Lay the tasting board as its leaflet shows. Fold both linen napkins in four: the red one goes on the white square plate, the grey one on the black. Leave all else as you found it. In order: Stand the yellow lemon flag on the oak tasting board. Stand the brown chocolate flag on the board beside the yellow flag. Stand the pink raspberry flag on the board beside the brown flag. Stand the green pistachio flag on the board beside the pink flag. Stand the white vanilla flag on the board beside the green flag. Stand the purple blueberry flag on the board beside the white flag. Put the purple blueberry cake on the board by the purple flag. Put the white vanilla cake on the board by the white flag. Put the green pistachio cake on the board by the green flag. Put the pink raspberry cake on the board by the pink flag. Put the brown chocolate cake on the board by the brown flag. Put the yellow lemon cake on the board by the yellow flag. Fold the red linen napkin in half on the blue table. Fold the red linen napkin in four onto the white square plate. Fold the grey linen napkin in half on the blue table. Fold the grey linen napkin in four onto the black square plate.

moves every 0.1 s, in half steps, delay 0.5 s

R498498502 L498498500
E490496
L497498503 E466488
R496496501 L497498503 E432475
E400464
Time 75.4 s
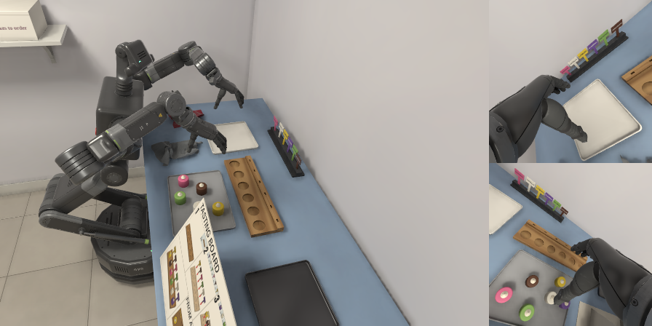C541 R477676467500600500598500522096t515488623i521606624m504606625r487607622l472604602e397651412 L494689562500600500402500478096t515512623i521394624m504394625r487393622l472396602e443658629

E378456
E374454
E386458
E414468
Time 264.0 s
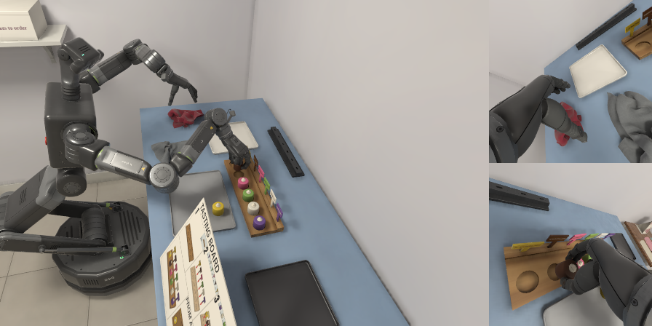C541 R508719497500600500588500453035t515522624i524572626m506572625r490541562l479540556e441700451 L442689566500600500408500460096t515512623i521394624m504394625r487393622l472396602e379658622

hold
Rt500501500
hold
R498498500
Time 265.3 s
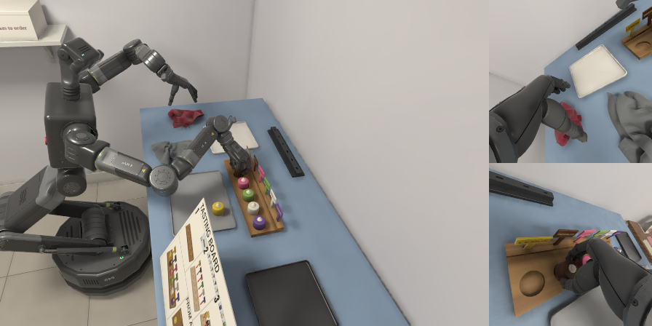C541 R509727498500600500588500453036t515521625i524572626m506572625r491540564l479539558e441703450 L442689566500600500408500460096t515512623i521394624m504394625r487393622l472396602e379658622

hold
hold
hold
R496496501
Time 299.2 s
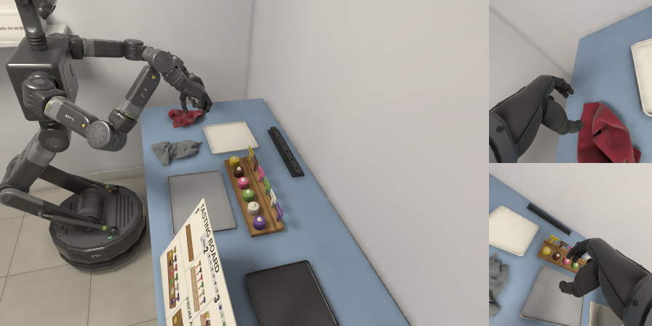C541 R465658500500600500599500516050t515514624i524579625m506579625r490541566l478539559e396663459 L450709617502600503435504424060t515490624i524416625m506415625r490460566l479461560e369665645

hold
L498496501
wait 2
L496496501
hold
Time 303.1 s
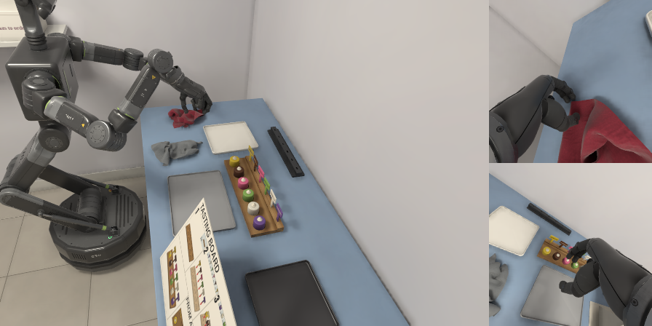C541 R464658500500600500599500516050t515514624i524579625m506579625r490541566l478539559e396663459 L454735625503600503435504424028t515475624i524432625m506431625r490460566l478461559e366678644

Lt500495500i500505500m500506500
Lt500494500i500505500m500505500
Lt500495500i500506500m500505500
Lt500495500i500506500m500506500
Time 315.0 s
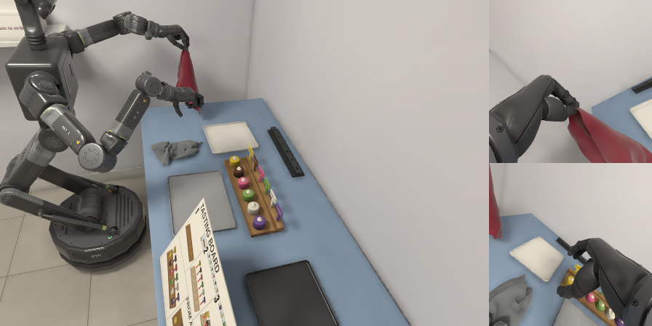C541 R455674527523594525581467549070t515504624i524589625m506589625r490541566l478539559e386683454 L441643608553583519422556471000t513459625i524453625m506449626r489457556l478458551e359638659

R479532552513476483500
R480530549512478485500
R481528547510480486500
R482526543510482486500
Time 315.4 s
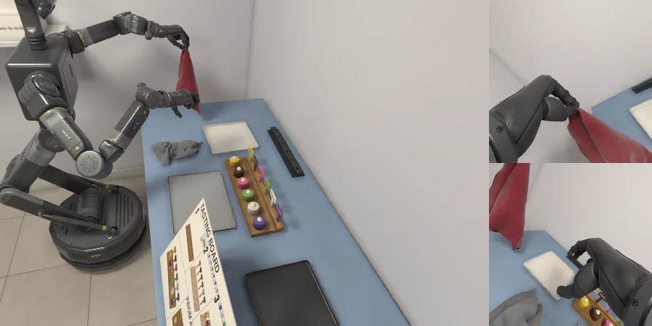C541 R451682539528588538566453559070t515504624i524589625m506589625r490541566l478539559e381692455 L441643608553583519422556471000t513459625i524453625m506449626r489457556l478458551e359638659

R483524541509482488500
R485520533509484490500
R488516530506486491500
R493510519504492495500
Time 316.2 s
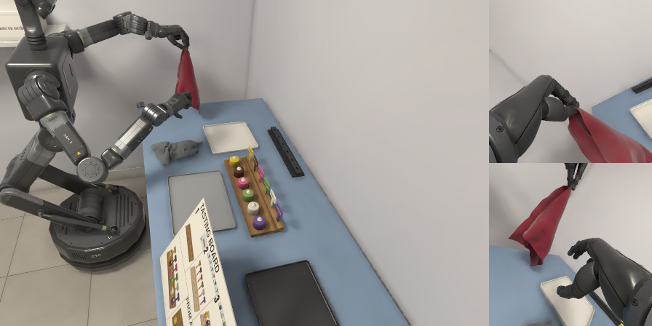C541 R444693558530575559536433565070t515504624i524589625m506589625r490541566l478539559e375704460 L441643608553583519422556471000t513459625i524453625m506449626r489457556l478458551e359638659

hold
hold
hold
hold
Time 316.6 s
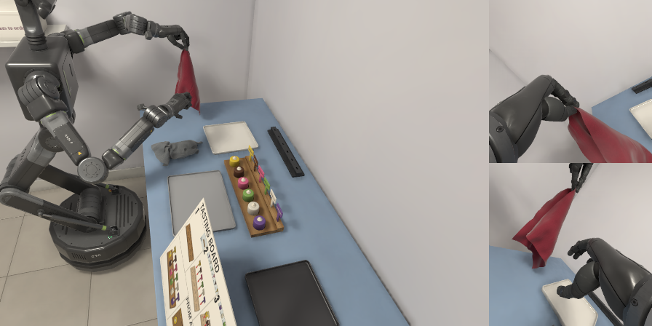C541 R444694560530574561533432566070t515504624i524589625m506589625r490541566l478539559e375705461 L441643608553583519422556471000t513459625i524453625m506449626r489457556l478458551e359638659

hold
hold
R483496510493500494500t500505500i500496500m500495500
R470498519489502489500t500511500i500490500m500490500
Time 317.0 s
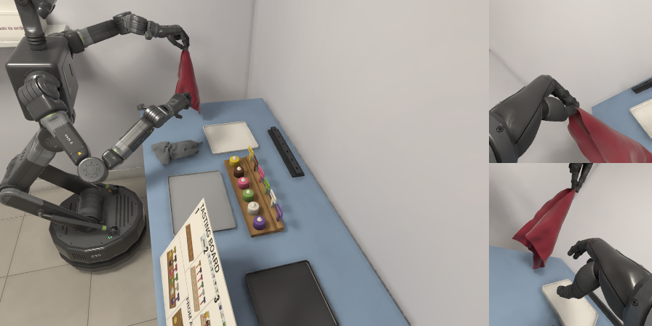C541 R444694560530574561533432566070t515504624i524589625m506589625r490541566l478539559e375705461 L441643608553583519422556471000t513459625i524453625m506449626r489457556l478458551e359638659

R458498526483502485500t500504500i500499500m500498500
R453500529481502485500t501515499i499493500m500494499r500500498l501500499
R449498534478502482500t500503500i500496500m500496500r500499500l501500500
R446500537477504479500t500502500r500500501
R446498539475504479500t500505499i500497499m500497500r500500501
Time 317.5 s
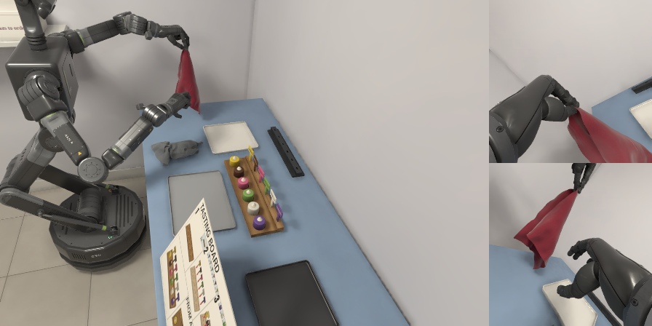C541 R442694561532575558532433568064t515507624i524586626m506586625r490541566l478539559e375705461 L441643608553583519422556471000t513459625i524453625m506449626r489457556l478458551e359638659

R443502542473504476500t501519496i499491498m500492498r500500498l500500498
R446502545471504476500t500502500i500498500m500498500r499500500l500499500
R448504548471504476500t499492501i500502501m500502501r500500501l500500501
R451504551469504475500t499488502
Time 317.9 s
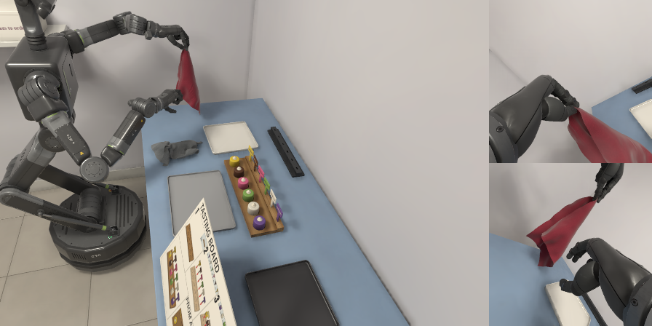C541 R433694566542577547526440576047t516517624i524579626m506579625r490540565l479539559e375707464 L441643608553583519422556471000t513459625i524453625m506449626r489457556l478458551e359638659

R454506554470504473500
R460506555471504476500
R467508559473504476500
R472510563473504476500
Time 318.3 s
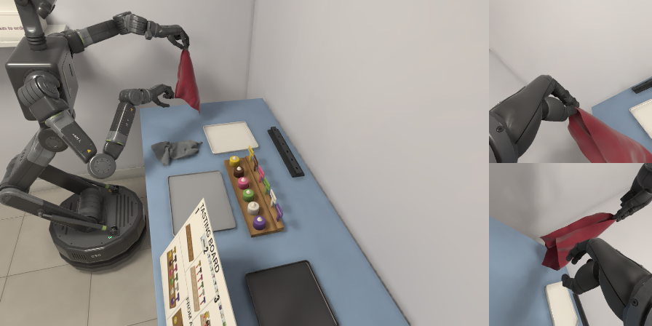C541 R423695575556577531519452586034t516525623i524574625m506575624r490540565l479539559e377711474 L441643608553583519422556471000t513459625i524453625m506449626r489457556l478458551e359638659

R479512563475504479500
R485512562476504481500
R489514561478504482500
R494514559480502482500
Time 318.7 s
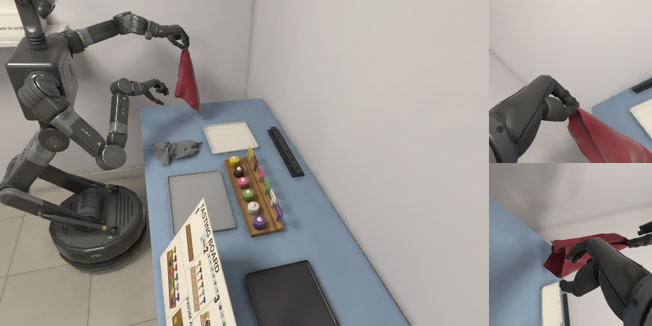C541 R415696585570570513515467593046t515516624i524577626m506578625r490540566l479539560e380713490 L441643609553583519422556471000t513459625i524453625m506449626r489457556l478458551e359638659

R497512557482502483500
R498512553481502485500
R497510549483502485500e512472549
R499510543487502488500e522462539
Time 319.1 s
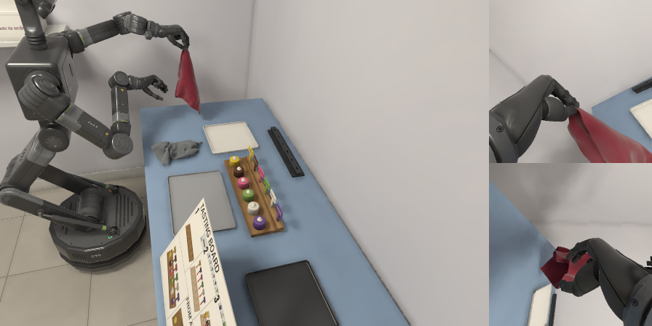C541 R412699598580560499514483597046t515516624i524577626m506578625r490540566l479539560e382712507 L441643609553583519422556471000t513459625i524453625m506449626r489457556l478458551e359638659

R501508534489502489500e525460532
R499504518e514476518
hold
hold
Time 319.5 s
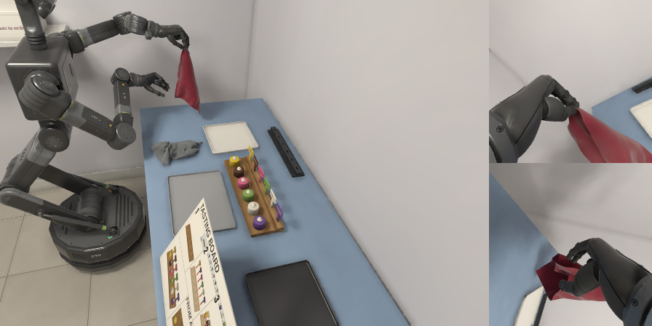C541 R412702610587549490514495599046t515516624i524577626m506578625r490540566l479539560e382709520 L441643609553583519422556471000t513459625i524453625m506449626r489457556l478458551e359638659

R499498498
hold
hold
R509504496t500504500i500497500m500497500e514486494
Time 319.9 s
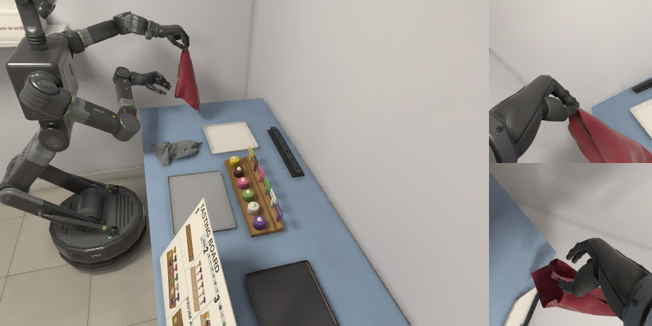C541 R412703616590542486516501599046t515516624i524577626m506578625r490540566l479539560e386702527 L441644609553583519422556471000t513459625i524453625m506449626r489457556l478458551e359638659

R521508493t500506500i500495500m500495500e525476486
R534512491i500495500m500495500e522480481
R536516491t500501500i500499500m500499500
R538518492t501509498i500495499m500496499r500500499l500500499
R536518491t500501500i500498500m500498500l500499500
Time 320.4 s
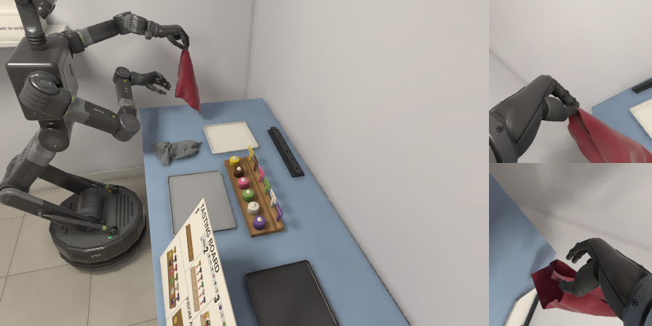C541 R412703616589542486515500599046t515516624i524577626m506578625r490540566l479539560e386702527 L441643609553583519422556471000t513459625i524453625m506449626r489457556l478458551e359638659

R531514492t500507499i500495499m500496499l500500499
R527512493t501517496i499491498m500491498r500500497l500500498
R516506494t500498500i500502500m500500501r500500501l501500500
Rl500500501
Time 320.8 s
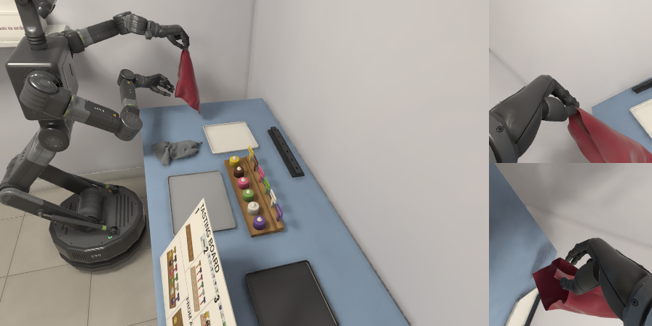C541 R418706615589542486515500599036t515522624i523572626m506573625r490540566l479539560e389699524 L441643609553583519422556471000t513459625i524453625m506449626r489457556l478458551e359638659

Rt499489502m500505501r500500502
Rt500500501i500499501m500497500
Rt500504501i500496501m500495500
Rt500505500i500495500m500495500
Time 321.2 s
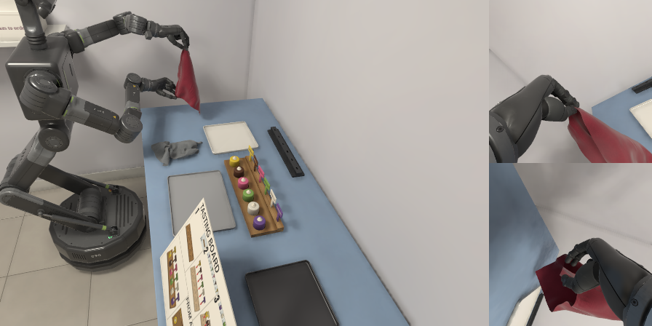C541 R425710613589542486516500599019t516532623i523565624m506567624r490540565l479539559e390699521 L441644609553583519422556471000t513459625i524453625m506449626r489457556l478458551e359638659

Rt500505500i500493500m500495500
Rt500504500i500494500m500495500
Rt500503500i500494500m500495500
Rt500504500i500493500m500495500
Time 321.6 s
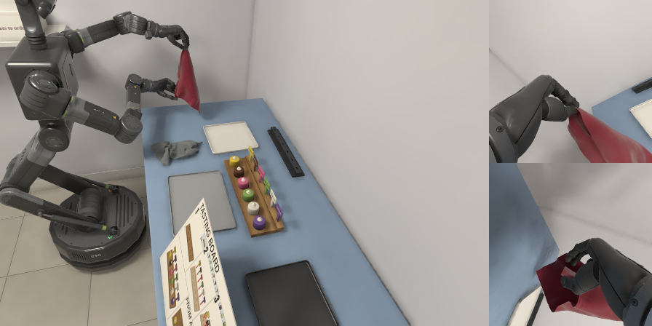C541 R426710613589543486515500599029t515525624i523570625m506569625r490540566l478539560e390699520 L441643609553583519422556471000t513459625i524453625m506449626r489457556l478458551e359638659

Rt500504500i500494500m500495500
Rt500504500i500493500m500495500
Rt499504500i500494499m500495500
Rt499504500m500495500
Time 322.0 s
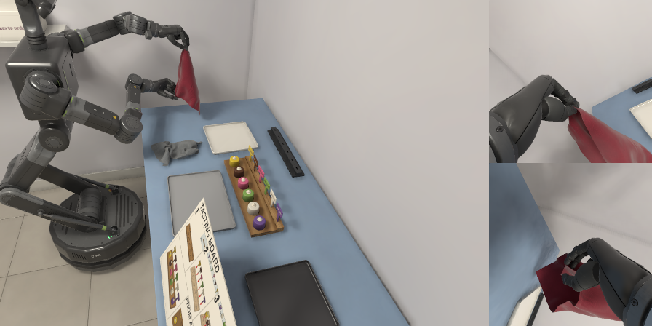C541 R426710613589543486515500599016t515531624i524562626m506562625r490540566l478539560e390699520 L441643609553583519422556471000t513459625i524453625m506449626r489457556l478458551e359638659

Rt500505500i500495499m500494500
Rt500505500i500496499m500494499
Rt500507500
Rt500511497i498496499m499494497
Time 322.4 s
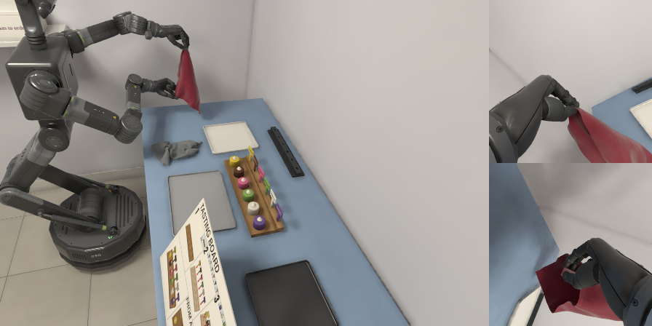C541 R426710613589542486515500599004t516536624i524555626m506556626r490540566l478539560e390699520 L441643609553583519422556471000t513459625i524453625m506449626r489457556l478458551e359638659

Rt502525490i496490496m498487493r500500497l501500498
Rt504536482i494484493m498481489
Rt504536480i494482491m500481488r500500497l501500497
Rm501485490r500500497
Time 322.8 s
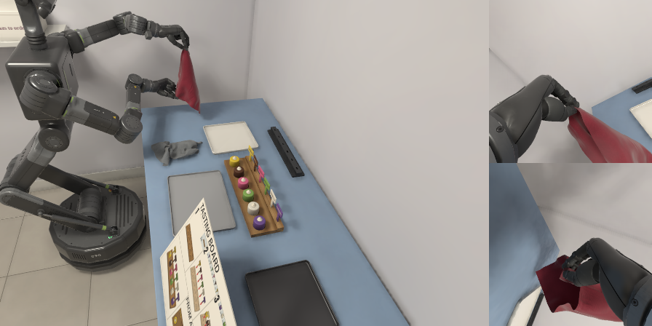C541 R426710613589542486515500599000t515537626i524550626m506552627r490540566l478539560e390699520 L441643609553583519422556471000t513459625i524453625m506449626r489457556l478458551e359638659

Ri493484492m499484490r500500497l501500497
Rr500500497
Rt503535481r500500497l500500498
Ri493483491l500500498
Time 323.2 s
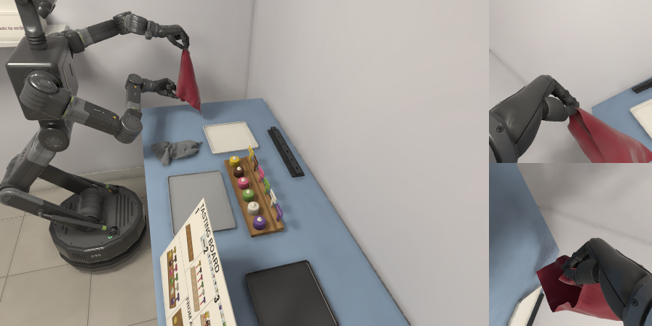C541 R426710613589542486515500599000t516542625i524548625m503547625r490540564l479539558e390699520 L441644609553583519422556471000t513459625i524453624m506449626r489457556l478458551e359638659

Rr500501498l500501498
hold
Rr499501498l500501499
Ri493483492l500501499
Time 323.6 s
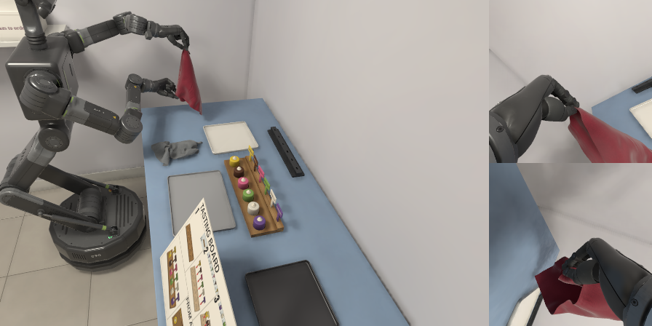C541 R426710613589542486515500599000t517542625i524548625m506547625r490540561l480539555e390699520 L441644609553583519422556471000t513459625i524453624m506449626r489457556l478458551e359638659

Rr499501499
R499500496r500502499l500501499
hold
Ri494482491
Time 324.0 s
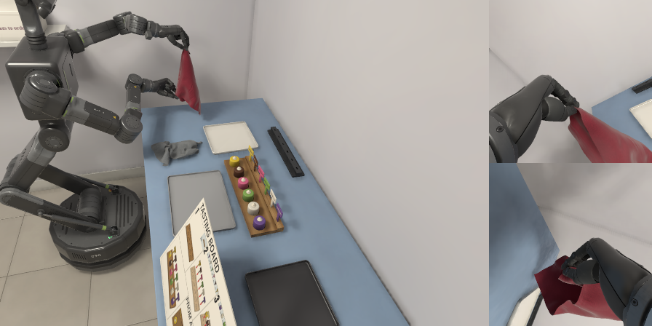C541 R426710613589542486515500599000t517542625i525549625m506547625r491541558l479540552e390699520 L441644609553583519422556471000t513459625i524453624m506449626r489457556l478458551e359638659

hold
hold
Ri494482491
hold
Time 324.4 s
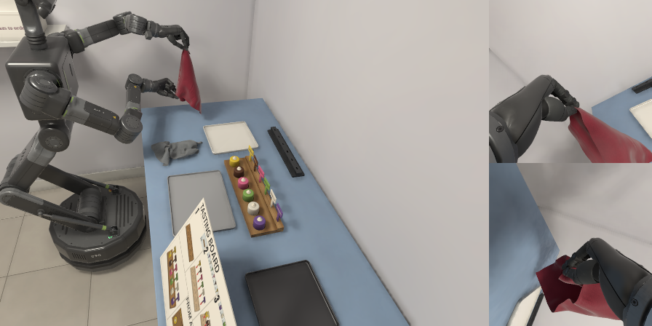C541 R426710613589542486515500599000t517542625i524549625m506547625r490542556l478541551e390699520 L441644609553583519422556471000t513459625i524453624m506449626r489457556l478458551e359638659

hold
hold
hold
hold
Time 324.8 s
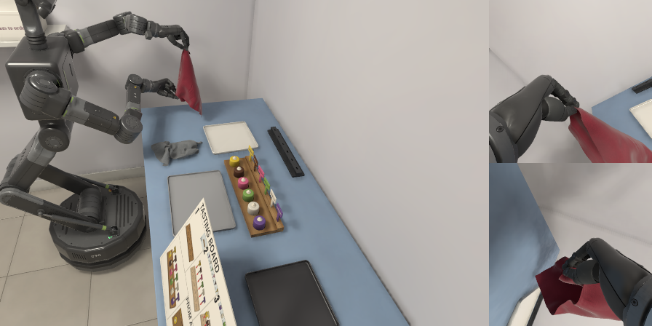C541 R426710613589542486515500599000t517542625i524549625m506547625r490543556l478542551e390699520 L441644609553583519422556471000t513459625i524453624m506449626r489457556l478458551e359638659

hold
hold
hold
hold
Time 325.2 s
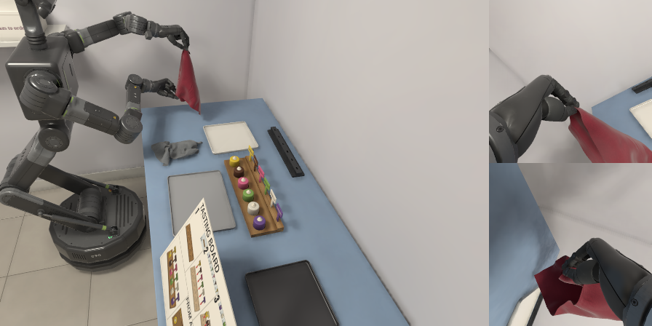C541 R426710613589542486515500599000t517542625i524549625m506547625r490543556l478542551e390699520 L441644609553583519422556471000t513459625i524453624m506449626r489457556l478458551e359638659

hold
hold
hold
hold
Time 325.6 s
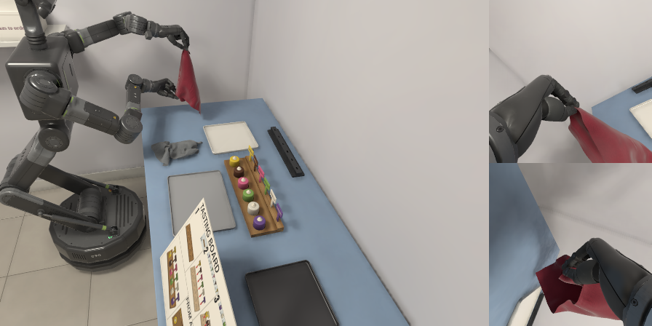C541 R426710613589542486515500599000t517542625i524549625m506547625r490543556l478542551e390699520 L441644609553583519422556471000t513459625i524453624m506449626r489457556l478458551e359638659

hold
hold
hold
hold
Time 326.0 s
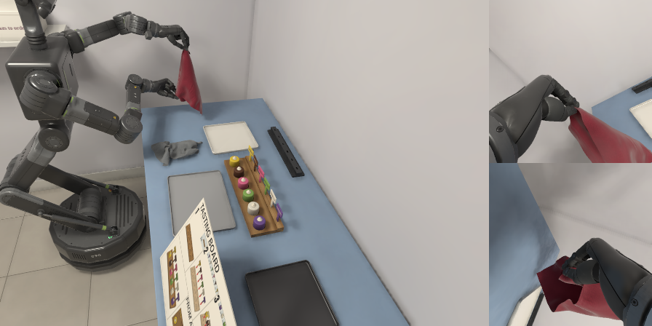C541 R426710613589542486515500599000t517542625i524549625m506547625r490543556l478542551e390699520 L441644609553583519422556471000t513459625i524453624m506449626r489457556l478458551e359638659

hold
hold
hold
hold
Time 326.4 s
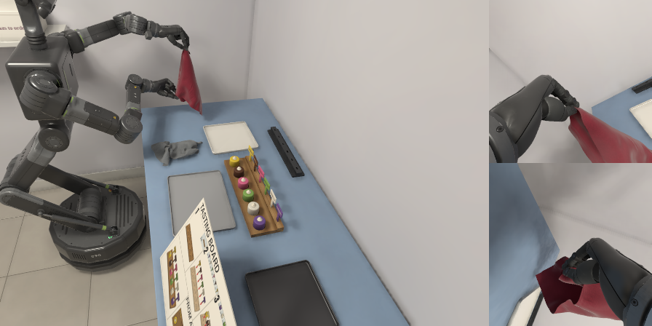C541 R426710613589542486515500599000t517542625i524549625m506547625r490543556l478542551e390699520 L441644609553583519422556471000t513459625i524453624m506449626r489457556l478458551e359638659

R492488490503498505500 L502498494500498500500
R484478481506494510500 L506498491499496502500
R480470474509494513500 L512498487498496506500
R478468473512494516500 L512498485498496506500
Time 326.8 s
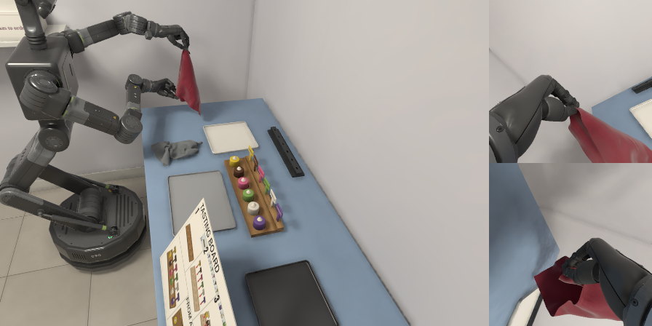C541 R426710613589542486515500599000t517542625i524549625m506547625r490543556l478542551e390699520 L441644609553583519422556471000t513459625i524453624m506449626r489457556l478458551e359638659

R477466471512492518500m498484489 L512500485498496506500
R475464470511490520500 L514502487496496505500
R472460465513490520500 L516502486496494507500
R473458464515492521500 L517502484496494507500
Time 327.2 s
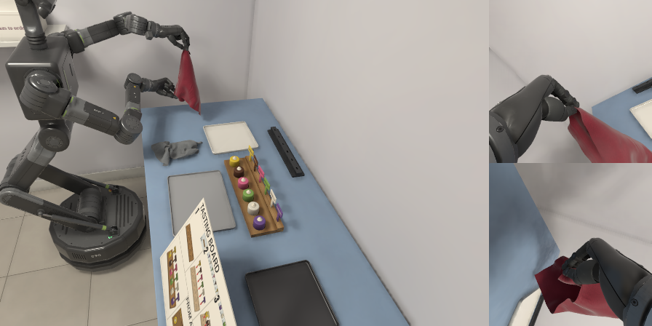C541 R424709612588546488513499599000t517542625i524549625m506547625r490543556l478542551e391699518 L442644608552583519423556470000t513459625i524453625m506449626r489457556l478458551e360638658

R473456462515492523500e511492461 L517502482496494507500
R473454462514490525500 L517502484496494507500
R474452460516488525500 L517504484495494509500
R474454458516488525500 L517504482495494509500
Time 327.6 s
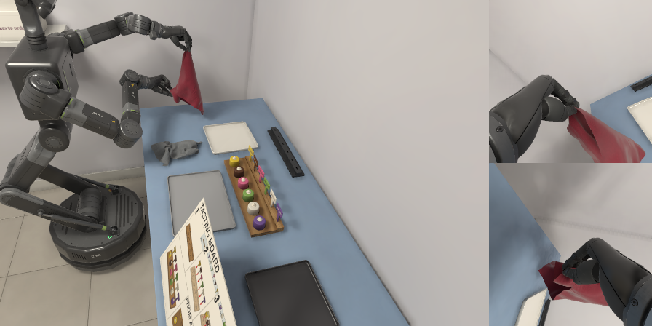C541 R419702606582557497508493599000t517542625i524549625m506547625r490543556l478542551e392699511 L445644606548586519421552466000t513459625i524453625m506449626r489457556l478458551e363637654

R475452456516488525500 L515506481496492507500
R477450454516488525500 L515506481496494505500
R481450455516490525500 L513508483498494506500
R482450454515490527500 L513510483498494508500
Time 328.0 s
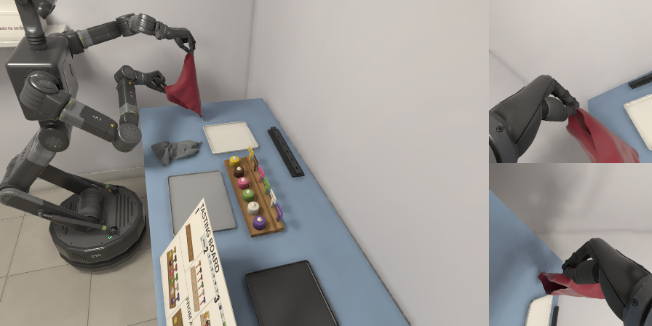C541 R414694599572569509503483598000t517542625i524549625m506547625r490543556l478542551e394698503 L449645603542589519420546461000t513459625i524453625m506449626r489457556l478458551e367636648

R484452454515488527500 L513510483496494507500
R485452455518488526500 L513510483496496505500
R489452456516488525500 L513510483496496505500
R489454456516488525500 L511510484496496505500
